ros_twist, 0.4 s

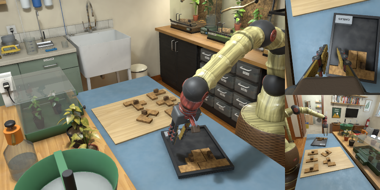R 540 388 902, 21 -35 -91, -91 -41 -5, 29. Base. Camera 560 1257 1524, 11 -89 -44, -99 -9 -6

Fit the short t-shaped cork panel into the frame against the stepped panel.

twist: {linear: {x: 0.155, y: -0.121, z: 0.018}, angular: {x: 0.64, y: -0.34, z: 0.69}}
gripper: {position: 0.040}
cmd_vel: {linear: {x: 0.000, y: 0.000}, angular: {z: 0.000}}
